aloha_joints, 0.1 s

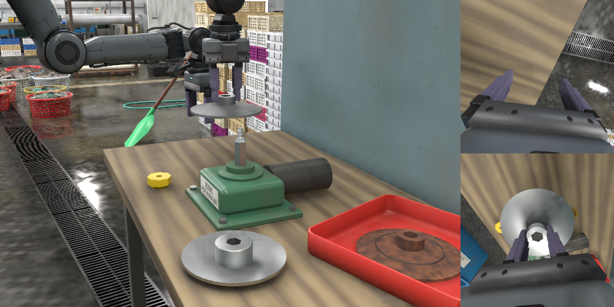R joints 88 13 -107 90 -72 -2 -84, 459 -35 188, 0 0 -100, 95 -32 0, 38. L joints 19 -1 3 78 -15 -97 12, 539 240 80, 0 0 -100, 0 100 0, 94. Torso joints 544. Camera -78 -931 380, 50 81 -30, 85 -52 0
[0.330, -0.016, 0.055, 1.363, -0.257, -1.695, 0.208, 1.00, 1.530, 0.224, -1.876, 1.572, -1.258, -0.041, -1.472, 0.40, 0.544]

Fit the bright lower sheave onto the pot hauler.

[0.329, -0.012, 0.038, 1.362, -0.198, -1.692, 0.164, 1.00, 1.608, 0.363, -1.888, 1.762, -1.262, -0.025, -1.335, 0.00, 0.545]
